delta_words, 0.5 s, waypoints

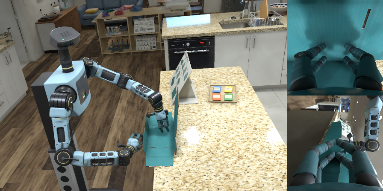R -125 997 1373, 36 10 93, -3 -99 12, 0, tips 18 -5 131, 19 8 131, -19 6 130, -19 -7 130. L 32 1031 1500, 21 98 -2, 9 0 100, 43, tips 19 29 132, 19 -30 132, -19 -30 131, -19 30 131. Base. Camera 1969, -5 46 88, 99 10 0

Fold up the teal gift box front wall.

R right 40 up 12 away 1 tipaway 5 cw 17 tipleft 29t500502499i500496498m500498499r500504498 L left 1 down 12 away 1 tipaway 0 open 2t500500500i500499501m500500500r500500501 B500500500
